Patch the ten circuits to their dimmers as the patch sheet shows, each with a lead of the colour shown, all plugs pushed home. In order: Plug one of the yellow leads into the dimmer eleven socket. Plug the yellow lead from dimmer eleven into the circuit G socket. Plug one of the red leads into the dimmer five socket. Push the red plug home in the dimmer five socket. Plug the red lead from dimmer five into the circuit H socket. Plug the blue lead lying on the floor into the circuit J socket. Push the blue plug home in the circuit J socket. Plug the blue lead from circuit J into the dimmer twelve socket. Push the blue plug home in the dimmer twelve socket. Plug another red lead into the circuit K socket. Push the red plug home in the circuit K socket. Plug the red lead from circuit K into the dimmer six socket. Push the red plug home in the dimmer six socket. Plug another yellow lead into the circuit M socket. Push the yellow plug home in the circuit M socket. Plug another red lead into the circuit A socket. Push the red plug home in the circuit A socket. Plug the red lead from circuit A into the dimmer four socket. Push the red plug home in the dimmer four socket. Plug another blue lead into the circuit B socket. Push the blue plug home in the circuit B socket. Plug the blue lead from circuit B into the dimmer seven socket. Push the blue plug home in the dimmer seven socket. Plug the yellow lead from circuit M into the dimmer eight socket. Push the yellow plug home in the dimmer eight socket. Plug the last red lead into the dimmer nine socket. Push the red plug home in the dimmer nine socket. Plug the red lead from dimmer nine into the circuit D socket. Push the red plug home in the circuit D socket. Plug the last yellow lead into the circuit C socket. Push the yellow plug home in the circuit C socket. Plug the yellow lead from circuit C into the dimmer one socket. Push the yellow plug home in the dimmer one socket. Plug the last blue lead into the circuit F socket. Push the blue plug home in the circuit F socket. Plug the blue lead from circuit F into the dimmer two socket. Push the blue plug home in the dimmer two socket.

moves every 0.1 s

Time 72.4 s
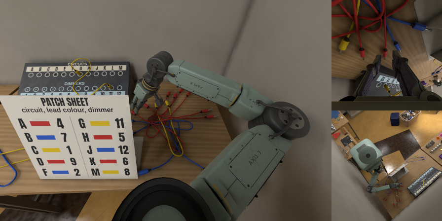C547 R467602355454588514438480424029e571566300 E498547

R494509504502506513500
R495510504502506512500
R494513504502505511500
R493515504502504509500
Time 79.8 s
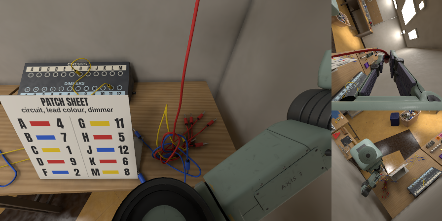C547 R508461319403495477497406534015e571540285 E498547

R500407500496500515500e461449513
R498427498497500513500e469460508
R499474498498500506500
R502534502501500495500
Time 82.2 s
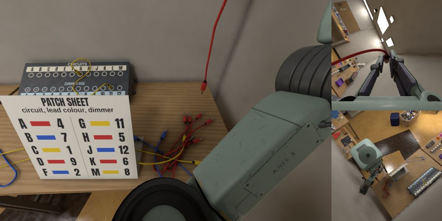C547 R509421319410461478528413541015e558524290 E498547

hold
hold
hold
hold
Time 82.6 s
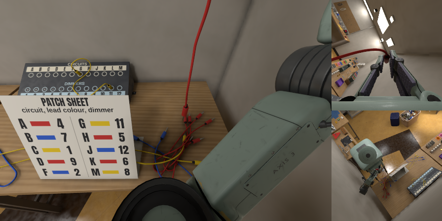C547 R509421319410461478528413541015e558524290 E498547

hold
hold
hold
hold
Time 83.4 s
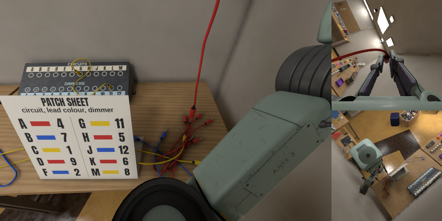C547 R509421319410461478528413541015e558524290 E498547

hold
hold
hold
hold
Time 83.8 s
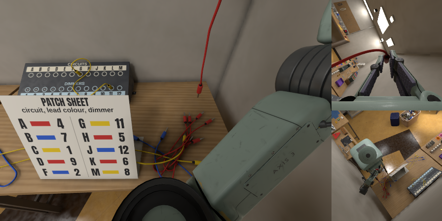C547 R509421319410461478528413541015e558524290 E498547

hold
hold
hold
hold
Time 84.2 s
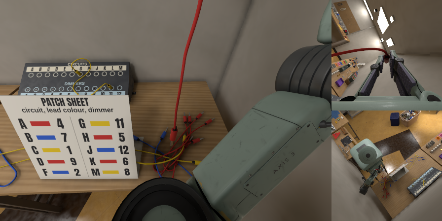C547 R509421319410461478528413541015e558524290 E498547

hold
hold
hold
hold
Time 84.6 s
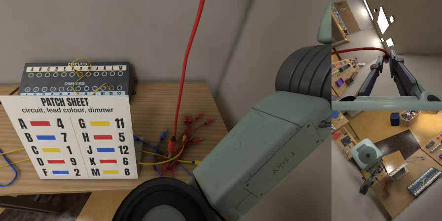C547 R509421319410461478528413541015e558524290 E498547

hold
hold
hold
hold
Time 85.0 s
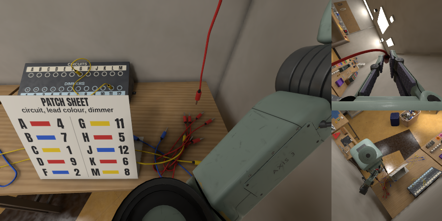C547 R509421319410461478528413541015e558524290 E498547

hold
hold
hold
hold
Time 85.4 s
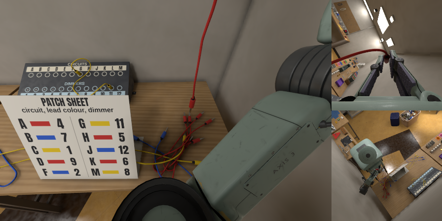C547 R509421319410461478528413541015e558524290 E498547

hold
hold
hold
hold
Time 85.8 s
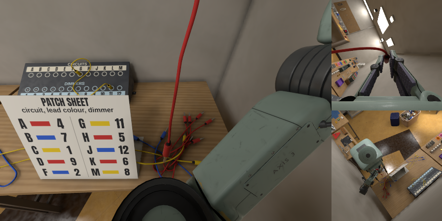C547 R509421319410461478528413541015e558524290 E498547

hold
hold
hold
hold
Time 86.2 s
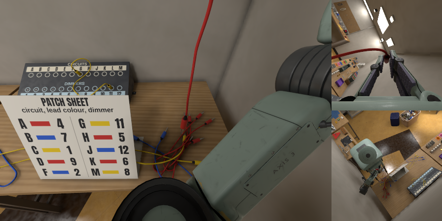C547 R509421319410461478528413541015e558524290 E498547

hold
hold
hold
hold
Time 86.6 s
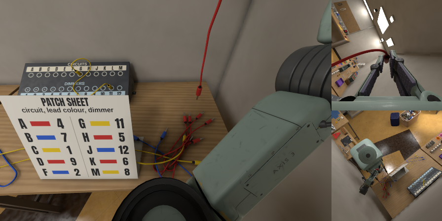C547 R509421319410461478528413541015e558524290 E498547

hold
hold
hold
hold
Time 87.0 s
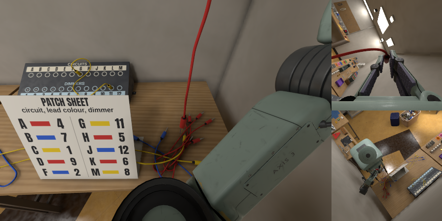C547 R509421319410461478528413541015e558524290 E498547

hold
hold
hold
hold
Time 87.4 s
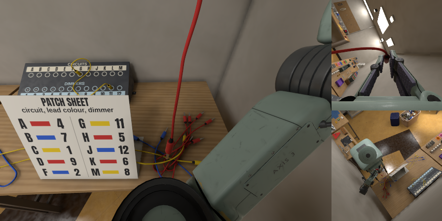C547 R509421319410461478528413541015e558524290 E498547

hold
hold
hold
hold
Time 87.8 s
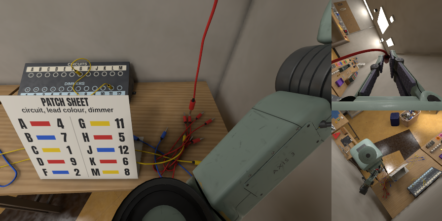C547 R509421319410461478528413541015e558524290 E498547

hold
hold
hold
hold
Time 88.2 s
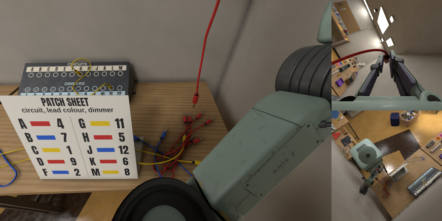C547 R509421319410461478528413541015e558524290 E498547

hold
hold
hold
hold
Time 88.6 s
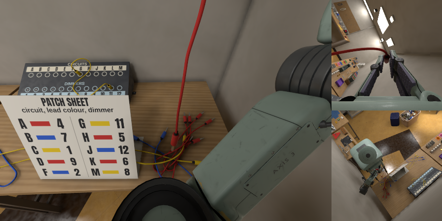C547 R509421319410461478528413541015e558524290 E498547

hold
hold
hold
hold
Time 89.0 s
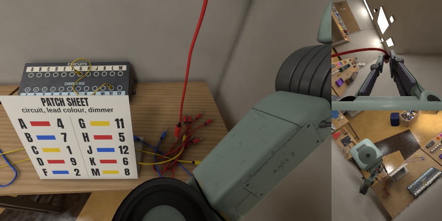C547 R509421319410461478528413541015e558524290 E498547

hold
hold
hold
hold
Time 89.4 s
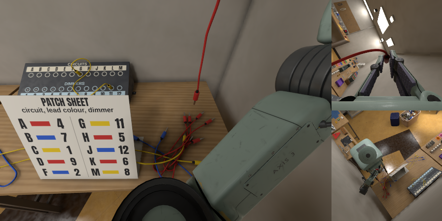C547 R509421319410461478528413541015e558524290 E498547

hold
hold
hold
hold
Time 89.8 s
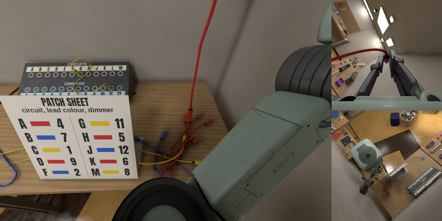C547 R509421319410461478528413541015e558524290 E498547

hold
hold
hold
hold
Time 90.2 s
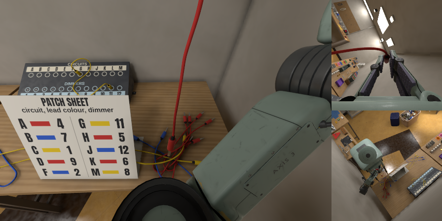C547 R509421319410461478528413541015e558524290 E498547

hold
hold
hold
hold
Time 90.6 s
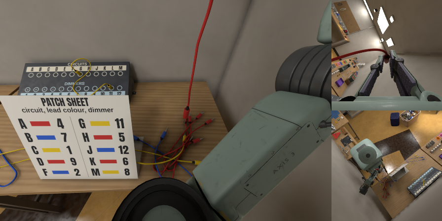C547 R509421319410461478528413541015e558524290 E498547

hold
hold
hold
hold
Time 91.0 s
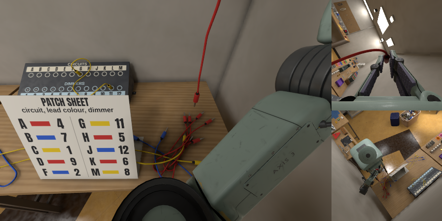C547 R509421319410461478528413541015e558524290 E498547

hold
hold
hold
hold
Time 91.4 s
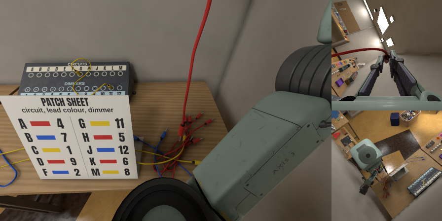C547 R509421319410461478528413541015e558524290 E498547

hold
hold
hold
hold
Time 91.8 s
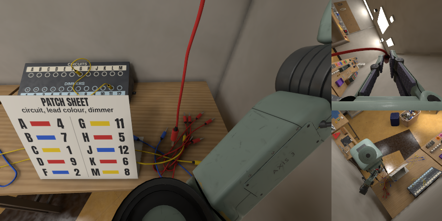C547 R509421319410461478528413541015e558524290 E498547

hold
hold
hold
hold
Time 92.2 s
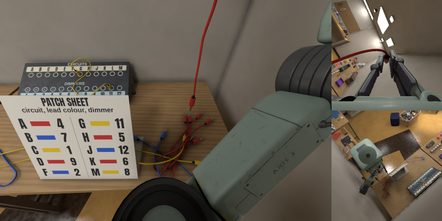C547 R509421319410461478528413541015e558524290 E498547

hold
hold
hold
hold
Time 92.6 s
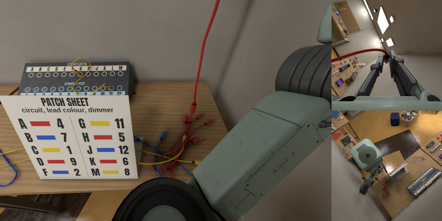C547 R509421319410461478528413541015e558524290 E498547

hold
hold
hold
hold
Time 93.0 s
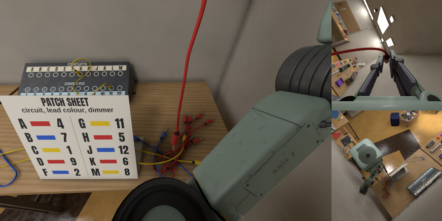C547 R509421319410461478528413541015e558524290 E498547

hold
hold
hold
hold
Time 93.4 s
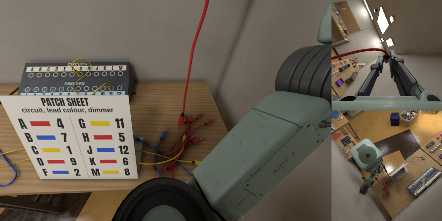C547 R509421319410461478528413541015e558524290 E498547

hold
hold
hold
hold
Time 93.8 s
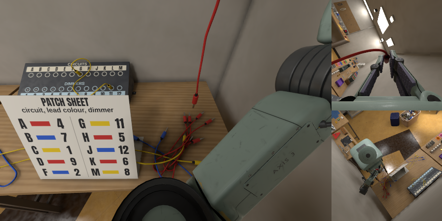C547 R509421319410461478528413541015e558524290 E498547

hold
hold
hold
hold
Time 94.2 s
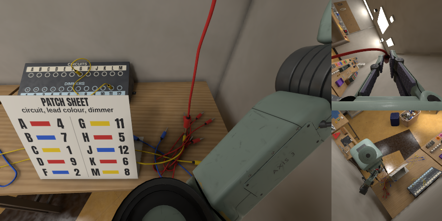C547 R509421319410461478528413541015e558524290 E498547

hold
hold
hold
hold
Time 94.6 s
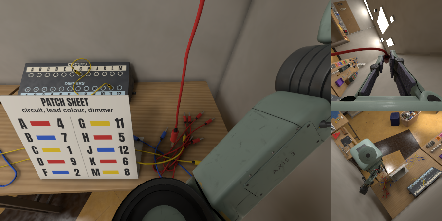C547 R509421319410461478528413541015e558524290 E498547

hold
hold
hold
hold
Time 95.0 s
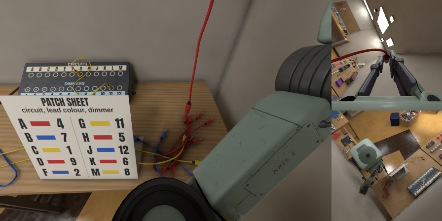C547 R509421319410461478528413541015e558524290 E498547

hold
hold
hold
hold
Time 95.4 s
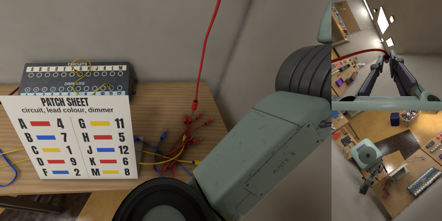C547 R509421319410461478528413541015e558524290 E498547

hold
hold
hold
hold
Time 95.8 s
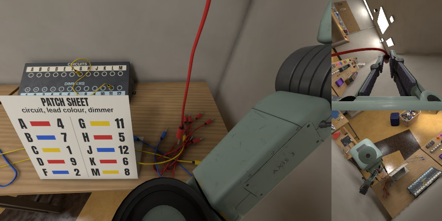C547 R509421319410461478528413541015e558524290 E498547

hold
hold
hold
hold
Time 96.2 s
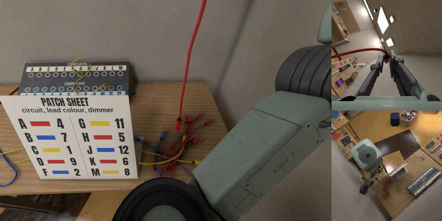C547 R509421319410461478528413541015e558524290 E498547

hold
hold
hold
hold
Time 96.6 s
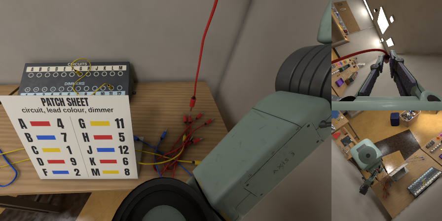C547 R509421319410461478528413541015e558524290 E498547

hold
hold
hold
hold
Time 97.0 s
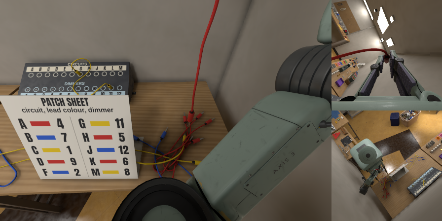C547 R509421319410461478528413541015e558524290 E498547

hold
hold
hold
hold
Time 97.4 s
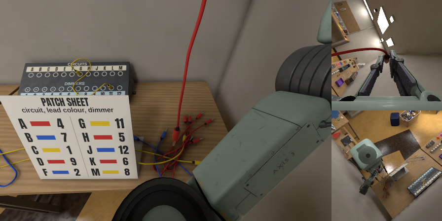C547 R509421319410461478528413541015e558524290 E498547

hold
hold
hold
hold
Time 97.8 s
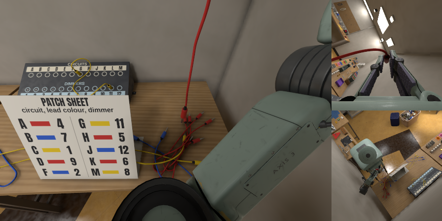C547 R509421319410461478528413541015e558524290 E498547

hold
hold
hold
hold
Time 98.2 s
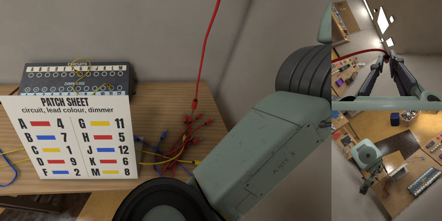C547 R509421319410461478528413541015e558524290 E498547

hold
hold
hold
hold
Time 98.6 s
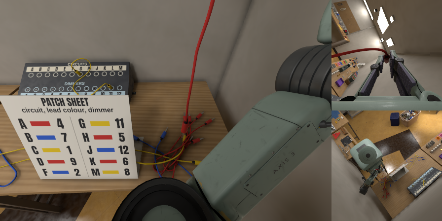C547 R509421319410461478528413541015e558524290 E498547

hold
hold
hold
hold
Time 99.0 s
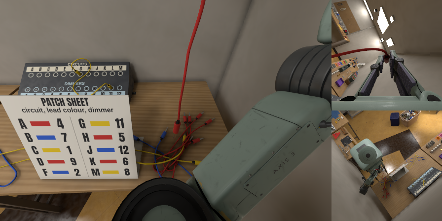C547 R509421319410461478528413541015e558524290 E498547

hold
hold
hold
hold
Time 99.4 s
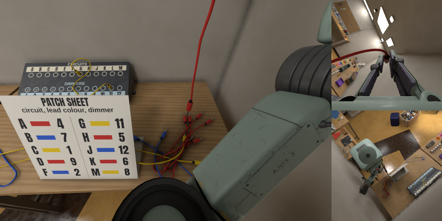C547 R509421319410461478528413541015e558524290 E498547

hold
R500499503
R501499507499500502500
R501499513497500504500
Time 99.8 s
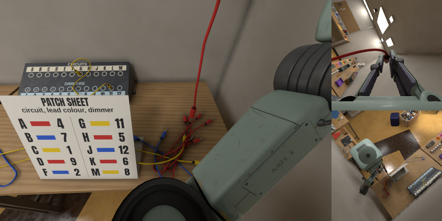C547 R509420321411460479528414542015e558524291 E498547

R502499520496500505500
R502499527494500506500
R501501534492500508500
R499505541490501507500
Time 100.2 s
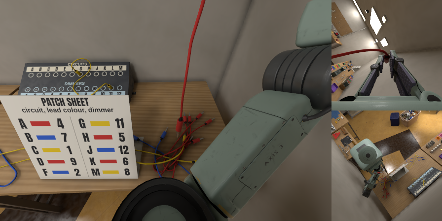C547 R510420330414452482535419548015e557528296 E498547

R497510546490503505500
R493516545491509498500e501501501
R489521541492514490500
R487523533494517484500
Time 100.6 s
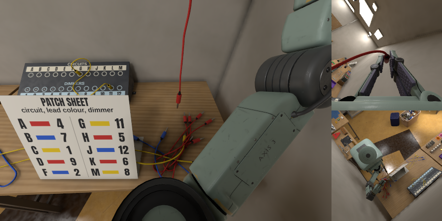C547 R508426350414449496541427555015e557529298 E498547

R484526527496517481500e499487489
R480528523497517479500e498490491
R479528519498516479500e498491491
R476529515499516479500e500491491
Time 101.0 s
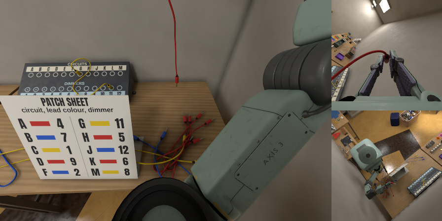C547 R499439363405479524531419549015e556525294 E498547

R474529512499515479500e500492491
R471531509499515479500e500493493
R469530507500514479500e497495496
R465530505501514480500e496495499
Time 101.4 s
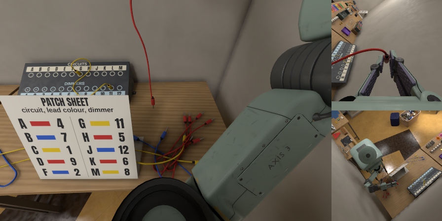C547 R488451367410505543517413546015e556522292 E498547

R460530503501513482500e494496502
R456528501502511484500e491499509
R452526500504509486500e487502518
R448522498506506491500e485509526
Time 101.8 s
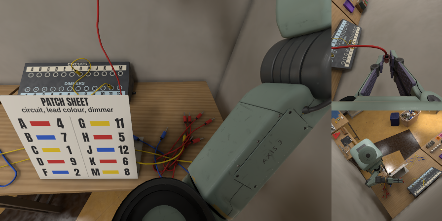C547 R467465369425527560500409541015e552522296 E498547

R446519497508503496500e481516534
R445513497511500501500e477525542
R444508496514497505500e476528542
R445503496516495508500e481525531
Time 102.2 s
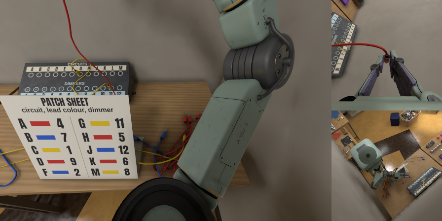C547 R443471368426518565500403526015e543531312 E498547

R447499496517493511500e484521523
R449495496518492512500e482519521
R450492496517492511500e477516521
R452489496513493509500
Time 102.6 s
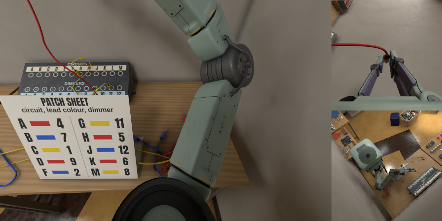C547 R419469366418489557514401501015e534539322 E498547

R455487497509495507500
R461486499506496505500
R468488499505497503500
R477490499504498502500
